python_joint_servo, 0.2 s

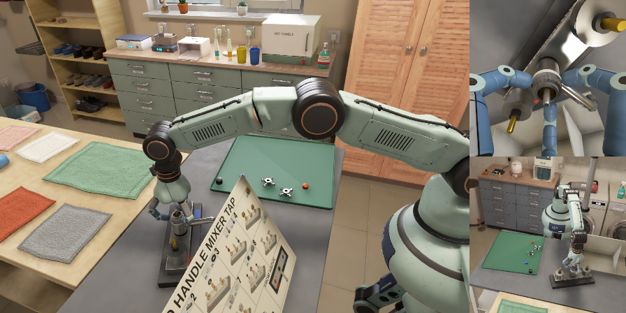R joints -17 58 47 -1 70 165, 650 199 108, 1 1 -100, -84 -54 -1, 41, tips 0 -29 132, 26 12 132, -22 17 133. Torso joints 312. Base. Camera 262 685 738, 32 -75 -59, -93 -36 -5
arm.servo_j([-0.293, 1.008, 0.820, -0.020, 1.221, 2.873])
arm.gripper.move(0.041)
arm.move_thumb(0.000, -0.029, 0.132)
arm.move_index(0.026, 0.012, 0.132)
arm.move_middle(-0.022, 0.017, 0.133)
torso.move(0.312)
base.move(0.000, 0.000, 0.000)

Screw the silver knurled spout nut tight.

arm.servo_j([-0.293, 1.007, 0.819, -0.020, 1.223, 2.874])
arm.gripper.move(0.042)
arm.move_thumb(0.000, -0.029, 0.133)
arm.move_index(0.026, 0.013, 0.133)
arm.move_middle(-0.025, 0.015, 0.133)
